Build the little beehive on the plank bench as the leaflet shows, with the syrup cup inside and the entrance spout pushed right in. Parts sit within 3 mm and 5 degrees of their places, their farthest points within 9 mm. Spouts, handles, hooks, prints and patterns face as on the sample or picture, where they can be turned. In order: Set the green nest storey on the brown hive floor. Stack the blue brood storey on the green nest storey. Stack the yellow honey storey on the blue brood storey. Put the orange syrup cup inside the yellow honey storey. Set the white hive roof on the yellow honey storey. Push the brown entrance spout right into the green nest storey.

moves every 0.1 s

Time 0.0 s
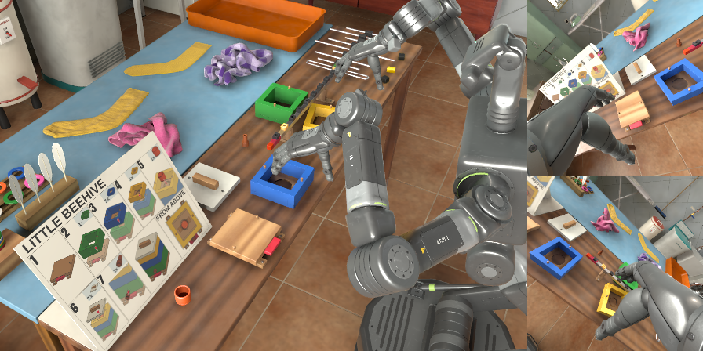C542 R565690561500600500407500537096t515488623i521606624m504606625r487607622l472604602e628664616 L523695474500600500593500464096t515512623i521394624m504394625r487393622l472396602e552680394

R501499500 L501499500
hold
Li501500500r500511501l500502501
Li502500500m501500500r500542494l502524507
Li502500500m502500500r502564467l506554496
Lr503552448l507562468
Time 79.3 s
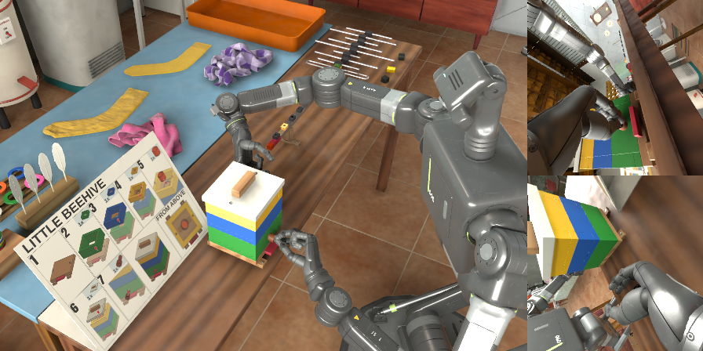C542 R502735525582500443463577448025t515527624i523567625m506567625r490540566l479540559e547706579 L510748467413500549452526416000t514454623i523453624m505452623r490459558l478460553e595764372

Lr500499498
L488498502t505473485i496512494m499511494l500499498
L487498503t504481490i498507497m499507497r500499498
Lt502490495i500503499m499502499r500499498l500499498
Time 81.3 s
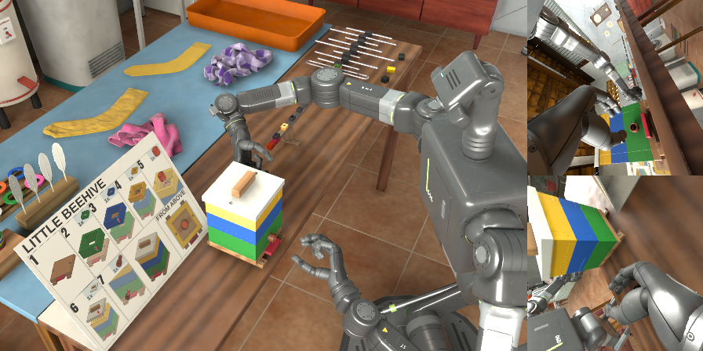C542 R501736526582500443463577447025t515527624i523567625m506567625r490540566l479540559e547706579 L524748459412500548454526415032t515477625i524430626m506430625r490460566l478461559e611762364

hold
hold
hold
hold
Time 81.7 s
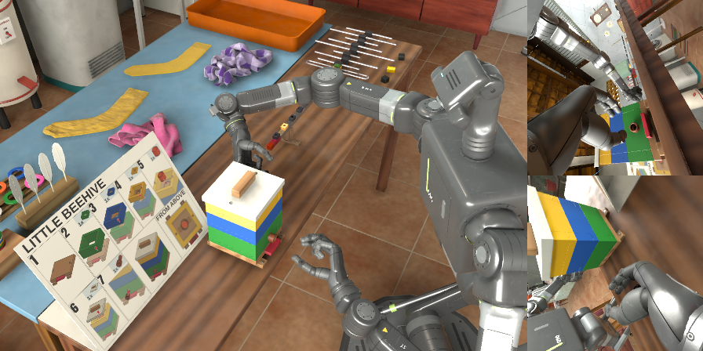C542 R501736526582500443463577447025t515527624i523567625m506567625r490540566l479540559e547706579 L524748459412500548454526415032t515477625i524430626m506430625r490460566l479461559e611762364

done
